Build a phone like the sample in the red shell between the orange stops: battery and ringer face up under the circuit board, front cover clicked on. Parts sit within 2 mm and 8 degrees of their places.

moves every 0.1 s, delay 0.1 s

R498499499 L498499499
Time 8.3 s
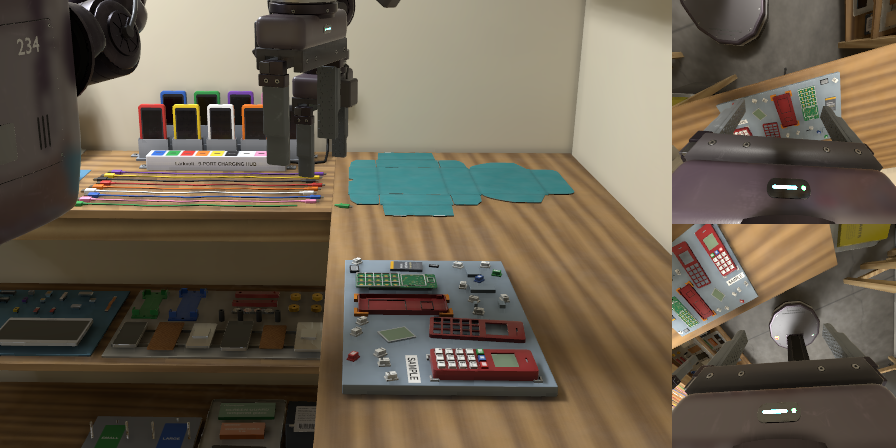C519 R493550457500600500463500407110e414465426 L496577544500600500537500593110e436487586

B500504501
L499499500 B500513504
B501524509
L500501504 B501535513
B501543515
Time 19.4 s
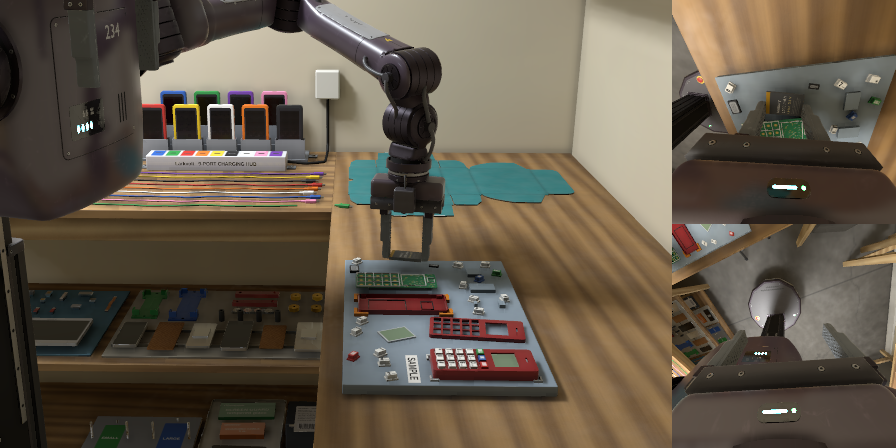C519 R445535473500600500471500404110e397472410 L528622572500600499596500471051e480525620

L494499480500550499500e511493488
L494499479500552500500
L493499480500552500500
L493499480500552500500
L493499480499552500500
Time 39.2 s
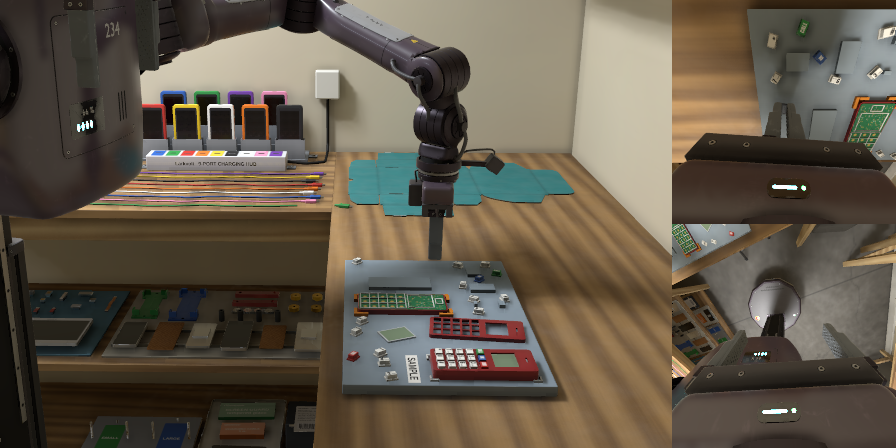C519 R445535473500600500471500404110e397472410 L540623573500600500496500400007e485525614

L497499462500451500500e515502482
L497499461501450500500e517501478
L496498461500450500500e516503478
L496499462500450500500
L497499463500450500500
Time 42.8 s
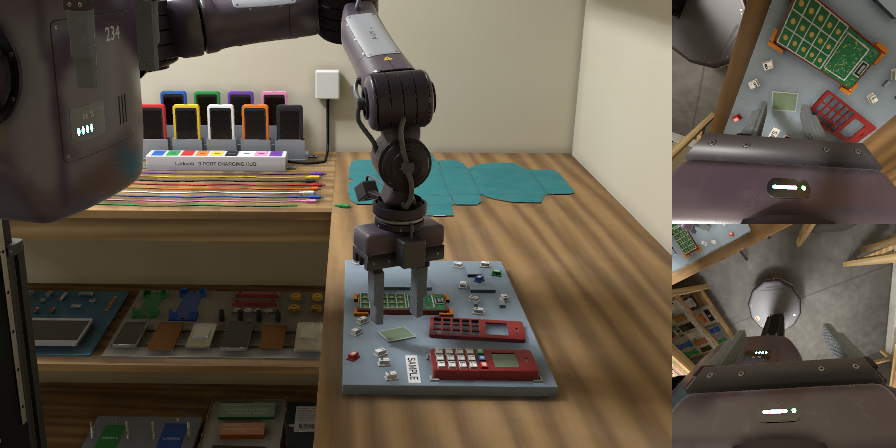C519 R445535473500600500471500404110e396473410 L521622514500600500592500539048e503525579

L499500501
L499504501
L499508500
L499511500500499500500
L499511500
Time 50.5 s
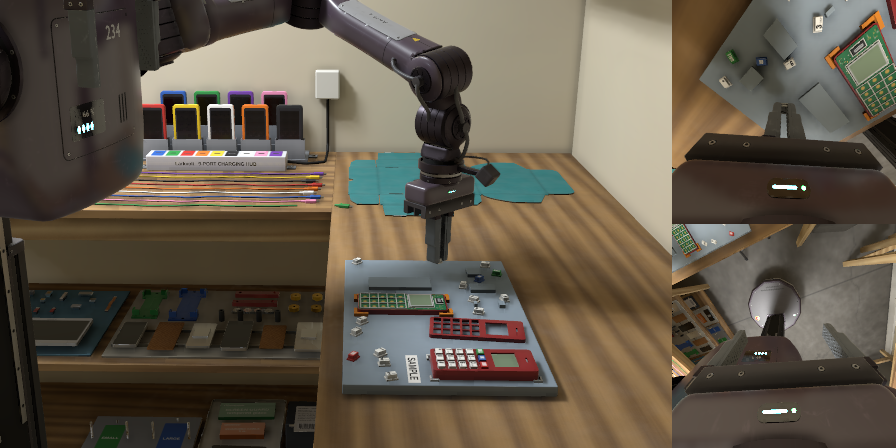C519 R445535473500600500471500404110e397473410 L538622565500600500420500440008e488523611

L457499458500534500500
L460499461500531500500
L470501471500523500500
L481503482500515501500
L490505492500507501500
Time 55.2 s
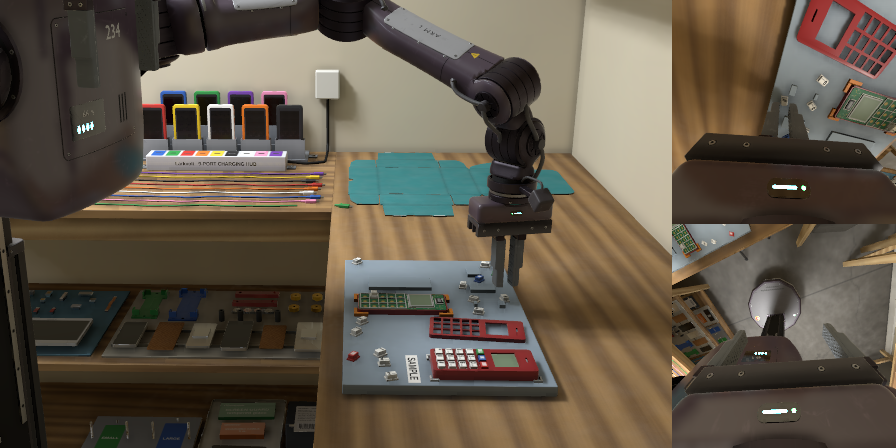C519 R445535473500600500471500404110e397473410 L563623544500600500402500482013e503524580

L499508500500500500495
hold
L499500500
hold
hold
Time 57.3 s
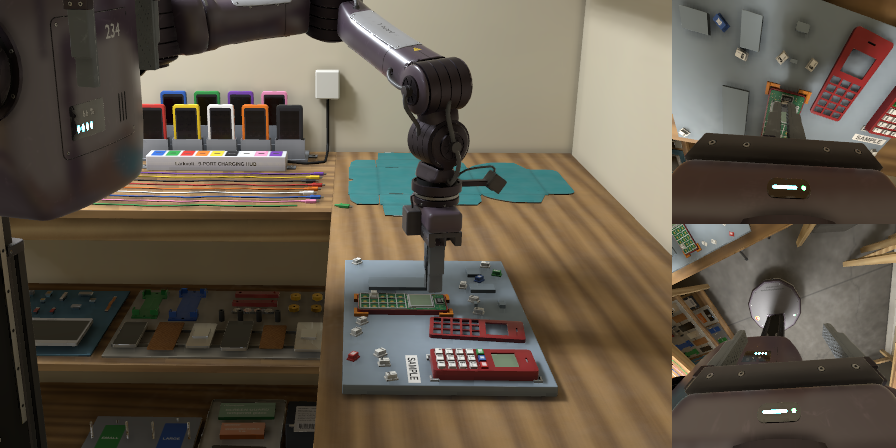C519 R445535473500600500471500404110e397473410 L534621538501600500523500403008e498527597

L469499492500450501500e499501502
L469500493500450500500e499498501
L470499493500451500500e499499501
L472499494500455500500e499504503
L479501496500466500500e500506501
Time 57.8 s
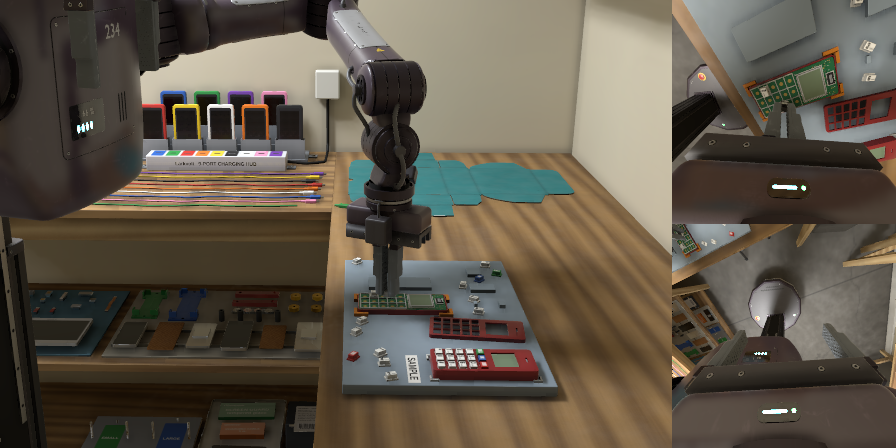C519 R445535473500600500471500404110e397473410 L517622534500600500593500463008e496526599

L487503497500479500500e501505499
L493505498500490501500
L497506499
L499504500
L499501500500500500500
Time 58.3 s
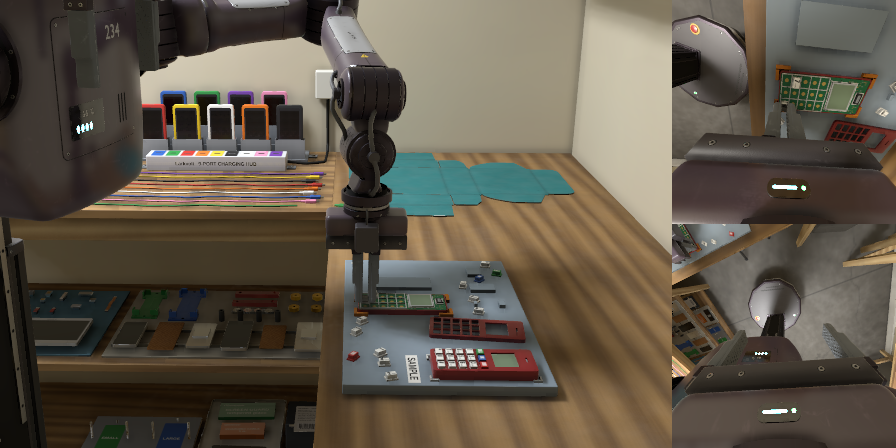C519 R445535473500600500471500404110e397472410 L511624532500600500600500498008e496529599

hold
hold
L499501500
L499502500500500500505
hold
hold
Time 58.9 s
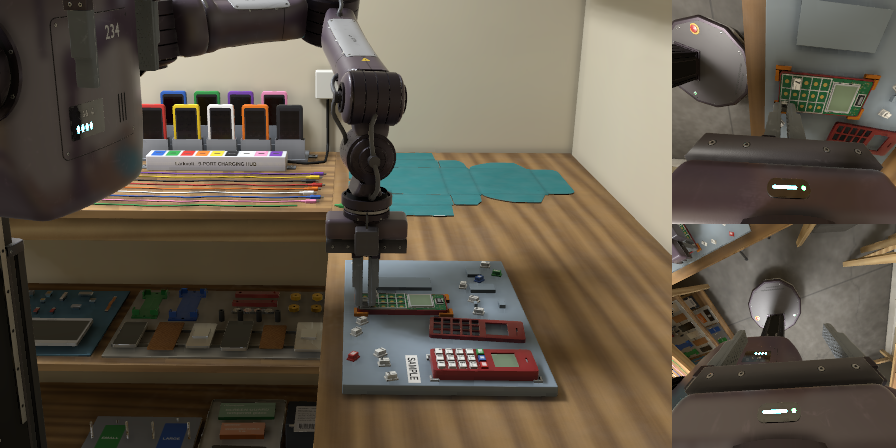C519 R445535473500600500471500404110e397472410 L511625532500600500600500499008e496529599

hold
hold
L499495500
L500492501
L501493505
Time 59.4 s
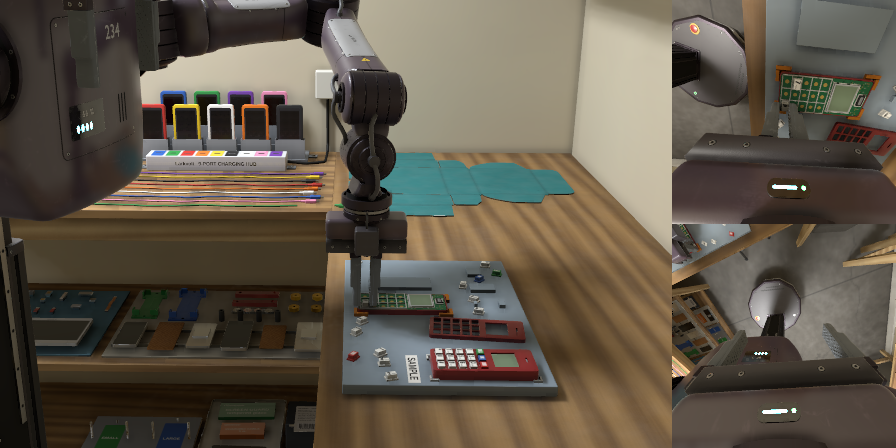C519 R445535473500600500471500404110e397472410 L511624533500600500600500499013e496529599

L502497509
L505499515
L506499520
L505499517
L503499510
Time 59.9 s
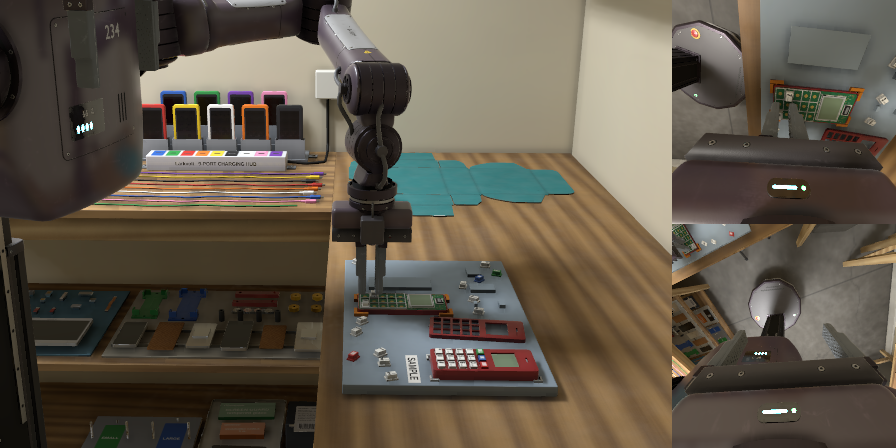C519 R445535473500600500471500404110e397472410 L513623539500600500600500499013e493528605

L501499505
hold
hold
L499500499500500500487
hold
hold
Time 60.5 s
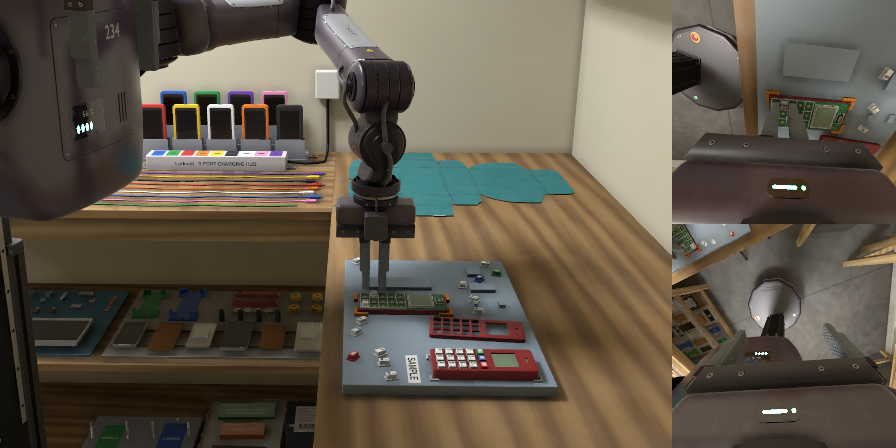C519 R445535473500600500471500404110e397472410 L514623542500600500600500499013e492528607

hold
hold
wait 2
L499500500
L499502500
L499503500
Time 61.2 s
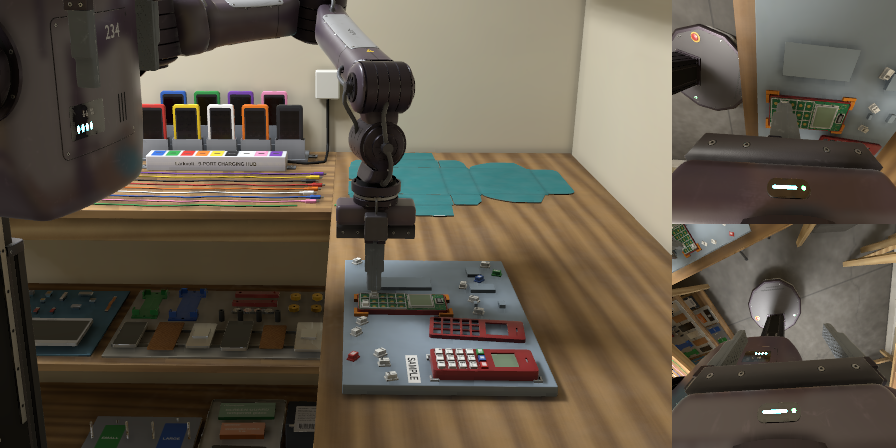C519 R445535473500600500471500404110e397472410 L514623542499600500600501499000e492529607

L499502500
hold
L499500502
hold
L499500502
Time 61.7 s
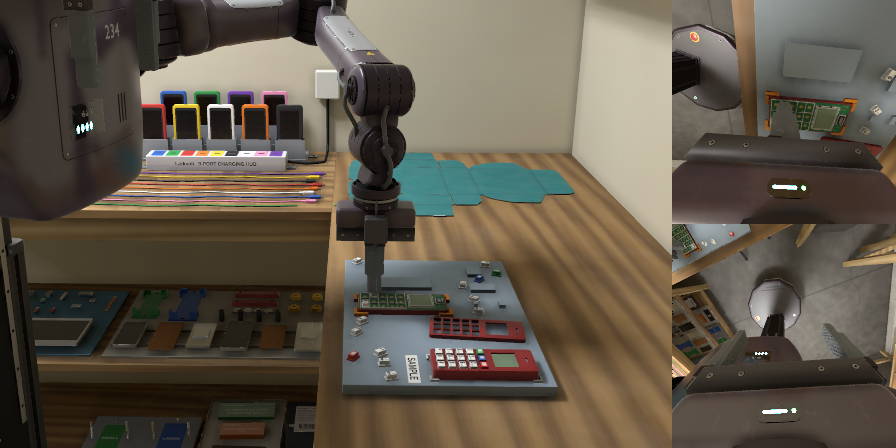C519 R445535473500600500471500404110e397472410 L514624542500600500600500499000e492529607

L499498501
L499495501500500499530
L499493500
L499493499
hold
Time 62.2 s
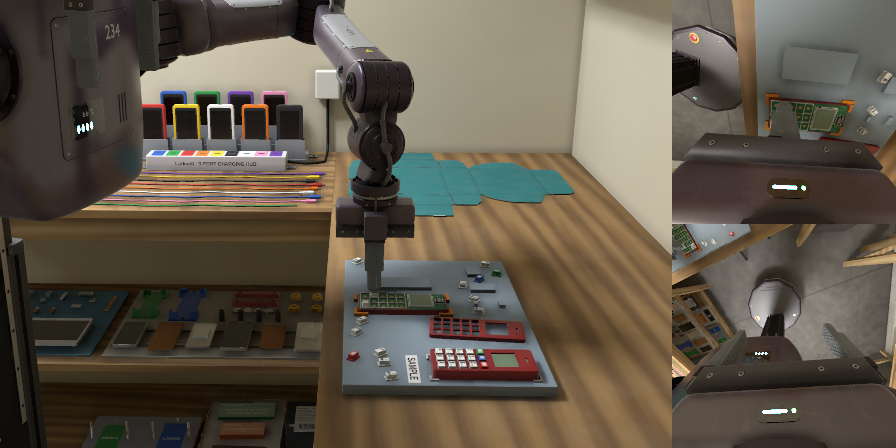C519 R445535473500600500471500404110e397472410 L514623543500600500600500499000e491529608

hold
hold
hold
hold
hold
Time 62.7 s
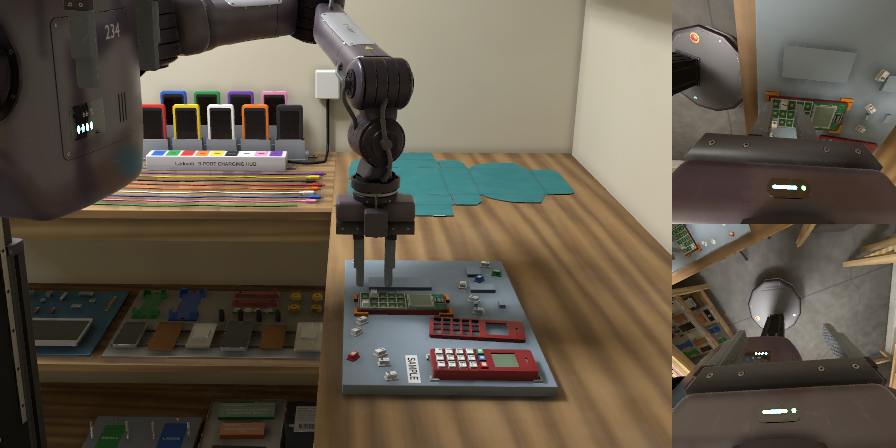C519 R445535473500600500471500404110e397472410 L515622543500600500600500499030e491528608

L499499490500500500489e507497489
L499499477500499500500e514496479
L500499460500497500500
L501500445500496500500e526495449
L501500440500496500500e524492441
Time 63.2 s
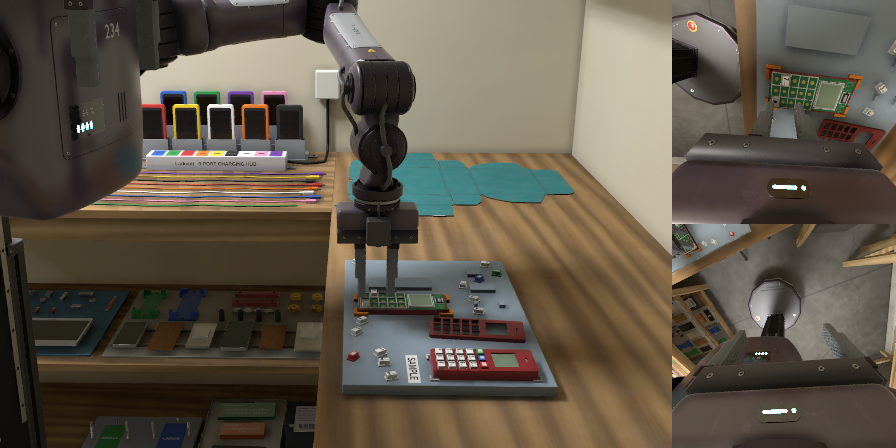C519 R445535473500600499471500404110e397472410 L515622530500600500600500502030e496527599

L501498440500497500500e518497443
L499499442500497500500e512496442
L499500447499497500500e506492445
L501499461499497499500
L501499476
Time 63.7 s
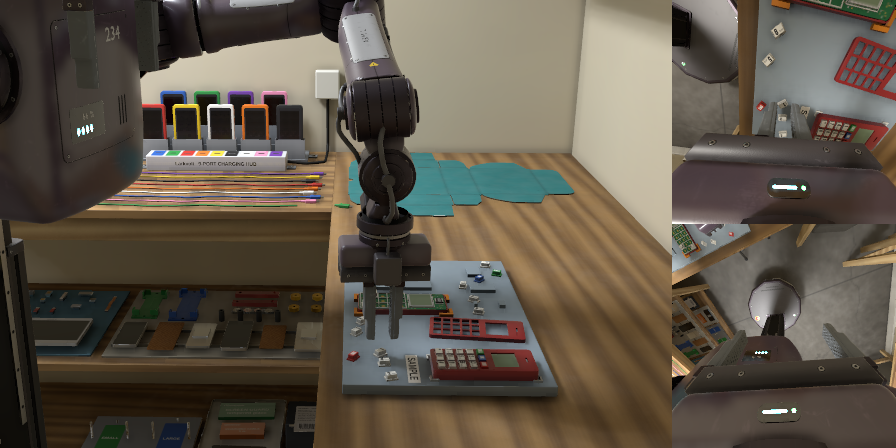C519 R445535472500600500471500404110e396473410 L515622498500600500600500508019e505523567

L499499490
L499499498
hold
hold
hold
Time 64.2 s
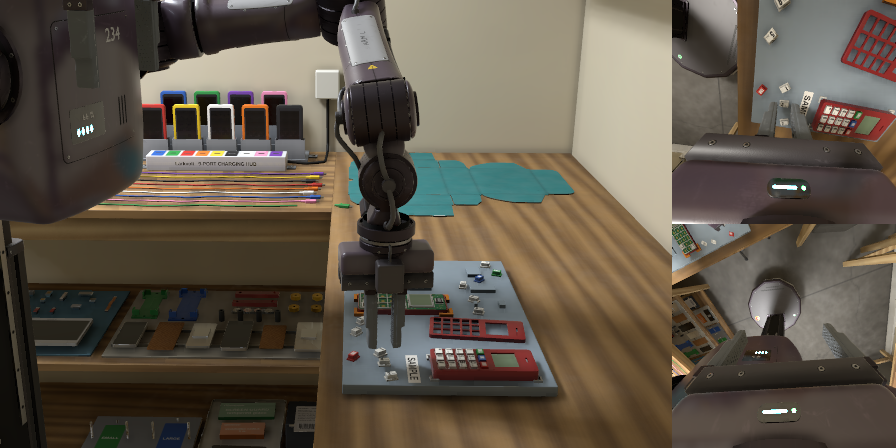C519 R445535473500600500471500404110e396473411 L515622494500600500600500509019e505524561

hold
L500500501
hold
hold
L499499501
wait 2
L499507501
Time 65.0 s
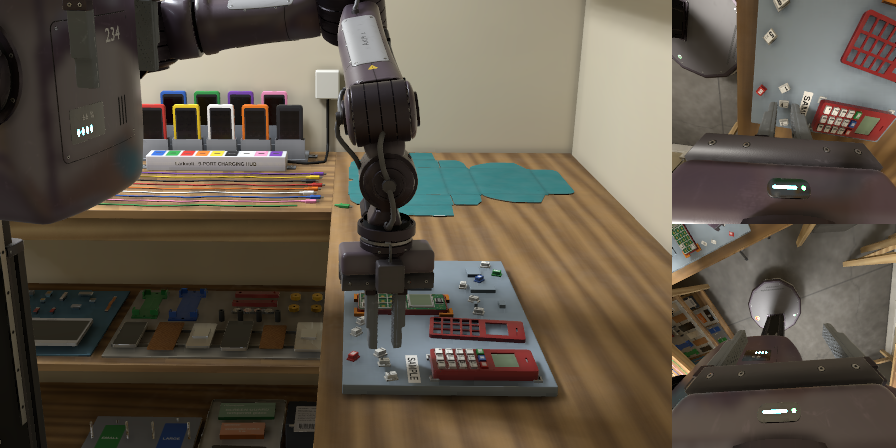C519 R445535473500600500471500404110e396473411 L516622494500600500600500509019e505524561

L499513501
L499512501
L500508501500500500491
L500504500
L499501500
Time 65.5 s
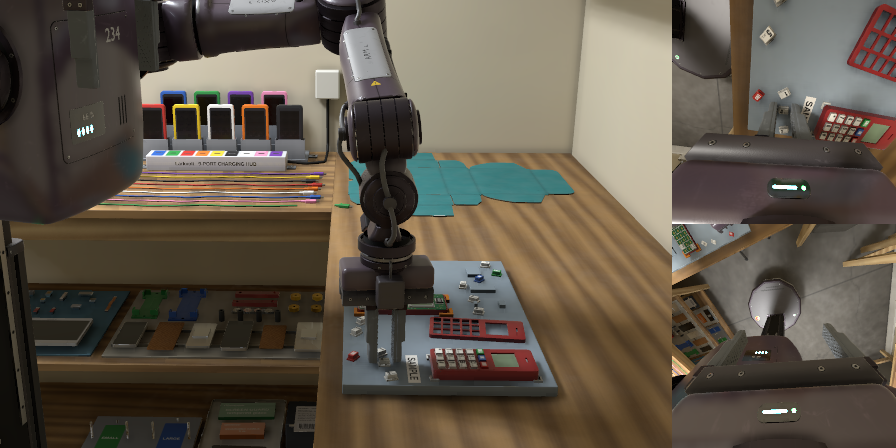C519 R445535473500600500471500404110e396473411 L516627494500600500600500509019e505527560

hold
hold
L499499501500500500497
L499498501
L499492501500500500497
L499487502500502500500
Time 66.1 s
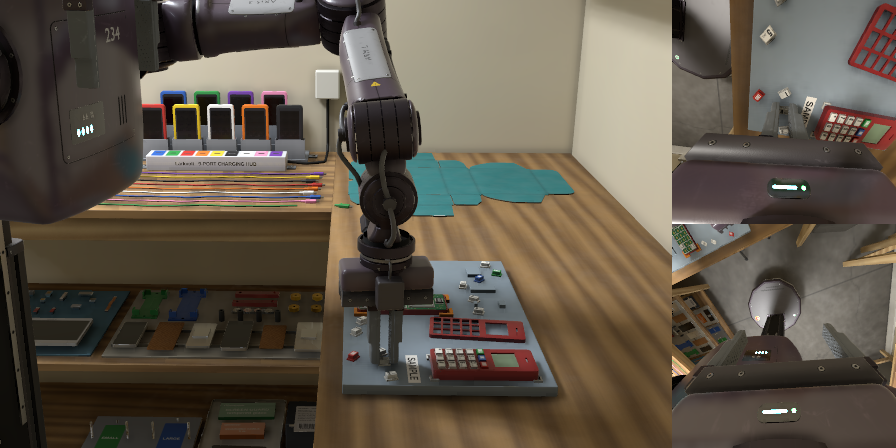C519 R445535473500600500471500404110e396473411 L515627494500600500600500509012e505527560

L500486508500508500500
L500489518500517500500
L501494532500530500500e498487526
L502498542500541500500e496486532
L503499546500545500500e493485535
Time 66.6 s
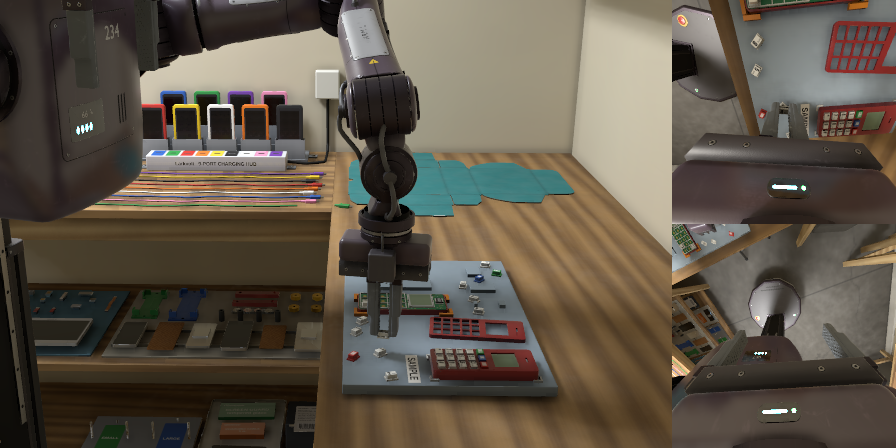C519 R445535472500600500471500404110e397473410 L516622502500600500598500481013e505522568

L502500548500546500500e490487536
L501499547500547500500e488488536
L501499546500547500500e487498538
L502499545500545500500e486506539
L501500542501542500500e485509537
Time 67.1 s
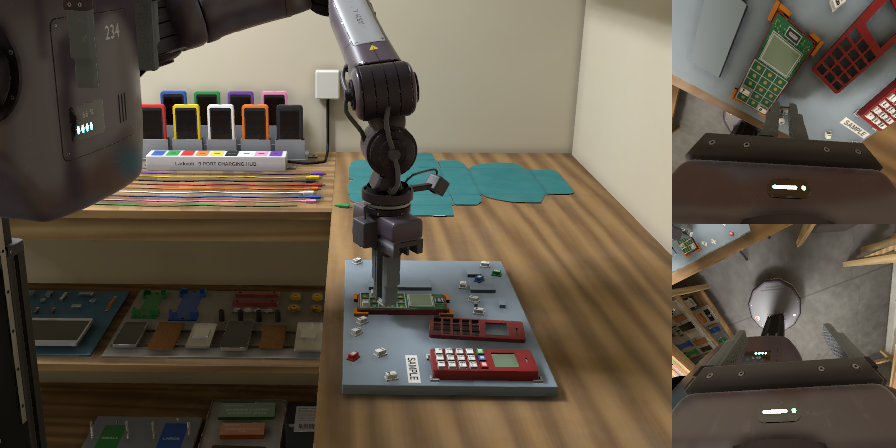C519 R445535473500600500471500404110e397473410 L518621530500600500539500408012e499516590

L501502531501532500500
L500503519500520500500
L500504508500509500500e497508508
L499505502e500511504
L499504500
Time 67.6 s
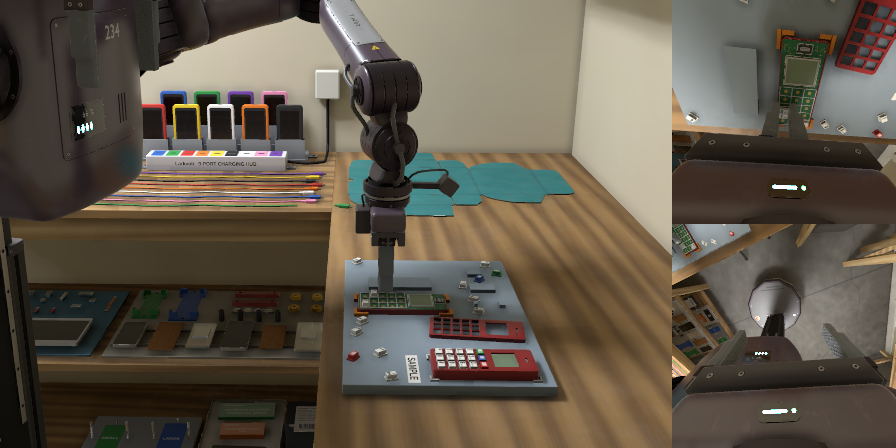C519 R445535473500600500471500404110e397473410 L519623542500600500498500400012e493520603

hold
hold
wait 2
L499499499500501500500
hold
L499499499
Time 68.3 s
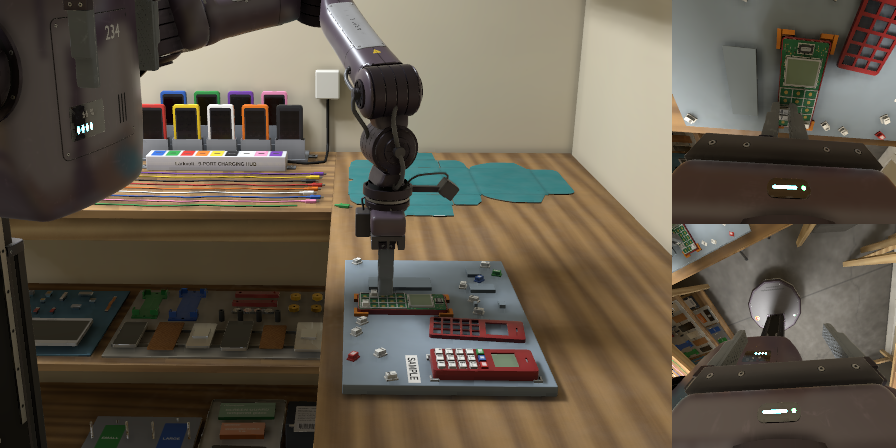C519 R445535473500600500471500404110e397473410 L519624542500600500498500400012e493521603

hold
hold
L498501500
L498502500500500500505
hold
hold
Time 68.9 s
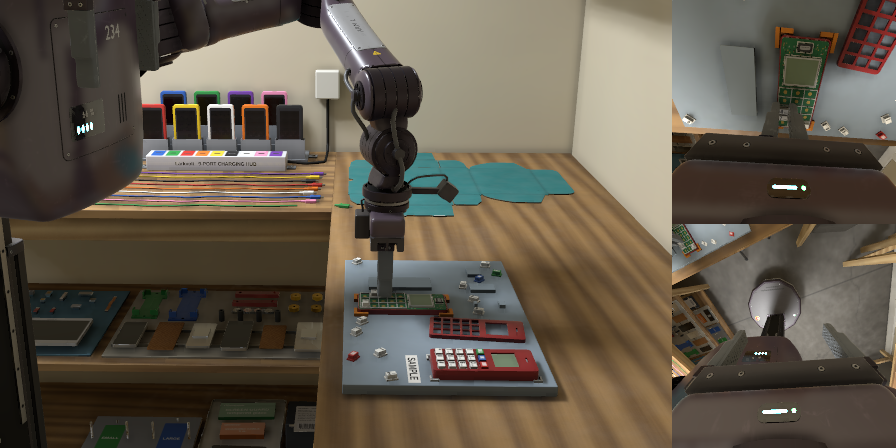C519 R445535473500600500471500404110e397473410 L518625542499600500498500400012e494521603

hold
hold
hold
hold
L499495500
L500491500500498499500
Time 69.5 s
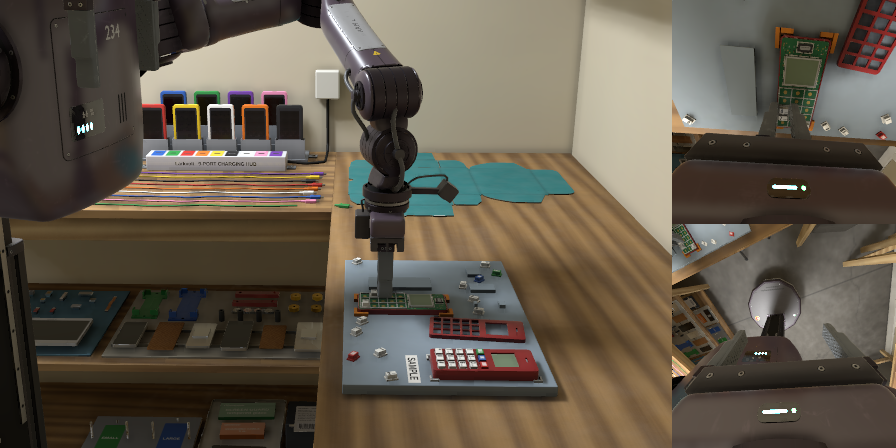C519 R445535473500600500471500404110e397473410 L518625542500600500498500400017e494521603

L502491501500491499500
L505495503500482500500
L510498505500469500500
L515499507500457500500
L517499508500452500500e501505500
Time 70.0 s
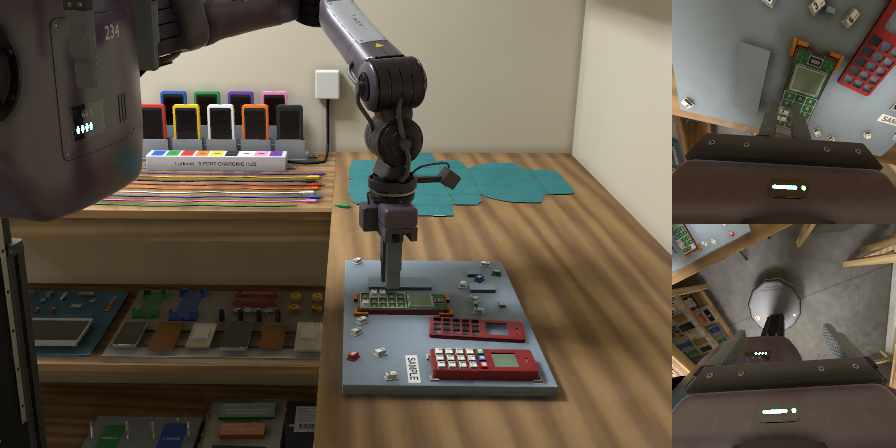C519 R445535473500600500471500404110e397473410 L521622544500600500526500404017e493522604

L516499508500451500500e502502497
L516499508500451500500
L516499508500451500500
L516499508500451500500
L516500508500451500500
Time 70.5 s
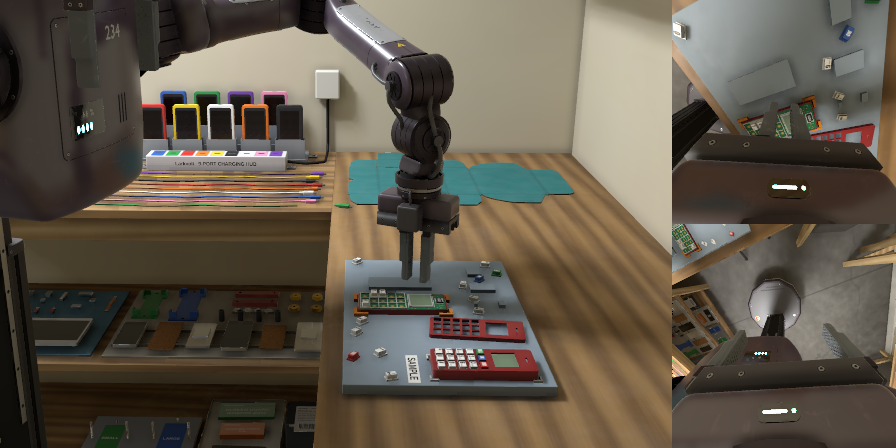C519 R445535473500600500471500404110e397473410 L531622548500600500594500465017e493525605

L516500508501451500500e504505495
L517499508501451500500e504504495
L517498507500451499500e503505496
L516499507500452499500e503505496
L515499507500453500500e505499491
